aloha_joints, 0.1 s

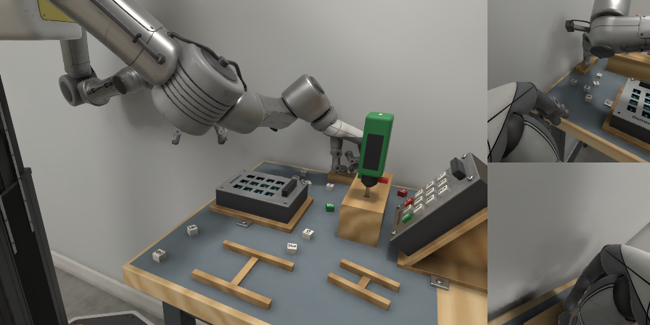R joints 46 14 -64 65 5 -62 79, 744 -33 912, 11 -2 -99, 99 -12 11, 0, tips 18 41 123, 19 59 124, 7 47 80, -11 43 71. L joints -12 29 -48 135 -8 -61 78, 377 76 980, 5 -59 -81, -98 -17 6, 104, tips 9 10 133, 25 -112 135, 6 -113 135, -11 -113 131. Torso joints 921. Base. Camera 361 -742 1230, 15 92 -36, 99 -16 1
[-0.215, 0.507, -0.831, 2.362, -0.139, -1.072, 1.359, 1.00, 0.009, 0.010, 0.133, 0.025, -0.112, 0.135, 0.006, -0.113, 0.135, -0.011, -0.113, 0.131, 0.801, 0.243, -1.121, 1.132, 0.084, -1.082, 1.380, 0.00, 0.018, 0.041, 0.123, 0.019, 0.059, 0.124, 0.007, 0.047, 0.080, -0.011, 0.043, 0.071, 0.921, 0.000, 0.000, 0.000]

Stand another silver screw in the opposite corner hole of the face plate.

[-0.216, 0.507, -0.831, 2.363, -0.140, -1.073, 1.359, 1.00, 0.009, 0.010, 0.133, 0.025, -0.112, 0.135, 0.006, -0.113, 0.135, -0.011, -0.113, 0.131, 0.804, 0.253, -1.110, 1.166, 0.090, -1.109, 1.369, 0.00, 0.019, 0.045, 0.121, 0.020, 0.055, 0.122, 0.007, 0.047, 0.076, -0.011, 0.043, 0.068, 0.921, 0.000, 0.000, 0.000]
